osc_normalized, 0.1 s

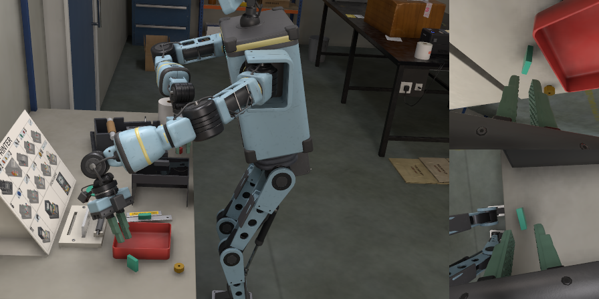R 268 128 96, -4 25 -97, 98 18 1, 27. L 422 662 94, -37 34 -86, -67 -74 0, 15. Base. Camera 283 1873 959, -9 -89 -44, -100 6 7

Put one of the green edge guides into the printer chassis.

[-0.005, 0.008, -0.036, 0.000, 0.000, 0.000, 0.51, 0.000, 0.000, 0.000, 0.000, 0.000, 0.000, 0.73, 0.000, 0.000, 0.000]
